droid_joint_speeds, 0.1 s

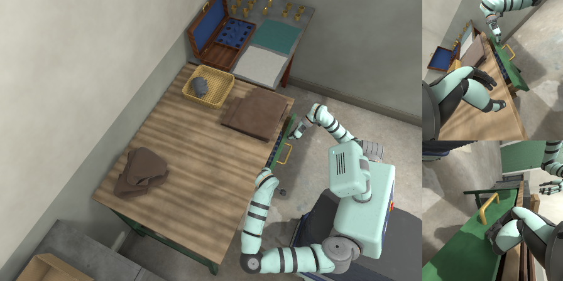R joints 19 35 30 127 115 -114 -45, 476 -321 740, 58 0 -81, 1 100 0, 0, tips 18 37 67, 15 39 104, 6 37 63. L joints 98 56 -46 117 117 -93 34, 496 40 891, 8 10 -99, -25 97 7, 35, tips 13 -15 104, 18 -63 105, 3 -63 105. Torso joints 75. Base. Camera 416 576 2148, 26 -43 -86, -90 -44 -5

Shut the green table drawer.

[0.14, -0.15, -0.03, -0.12, -0.18, 0.06, -0.22, 1.00, 0.000, 0.000, 0.000, 0.000, 0.000, 0.000, 0.000, 0.000, 0.000, 0.00, 0.00, 0.00, 0.00, 0.00, 0.00, 0.00, 0.56, 0.000, 0.000, 0.000, 0.000, 0.000, 0.000, 0.000, 0.000, 0.000, 0.000, 0.000, 0.000, 0.00]
